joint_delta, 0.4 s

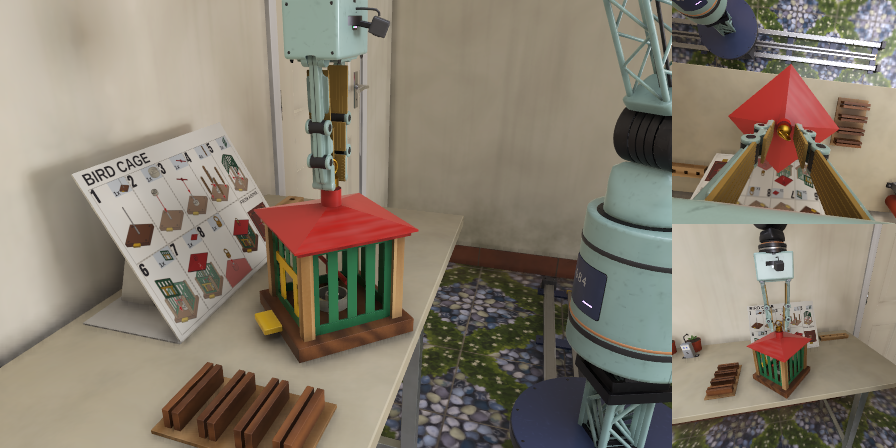R joints -20 26 95 0 59 -134, 732 262 260, 0 0 -100, 43 90 0, 39. Torso joints 32. Base. Camera 767 1031 475, -5 -93 -37, -100 6 -1

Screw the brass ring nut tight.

R500500500500500501461 B500500500
